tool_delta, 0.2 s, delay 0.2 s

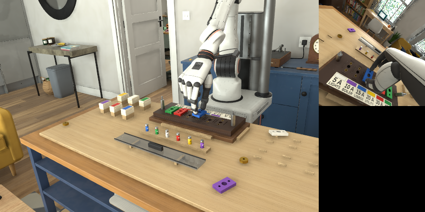R 128 425 1011, -3 100 -2, -63 -3 -78, 19, tips 22 39 175, 23 95 177, 9 64 90, -14 61 79, -32 60 72. Base. Camera 1358, -3 37 93, 100 7 0

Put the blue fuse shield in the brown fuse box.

R501500501500500500484t502518495i502483495m500500500r500500499l501499501
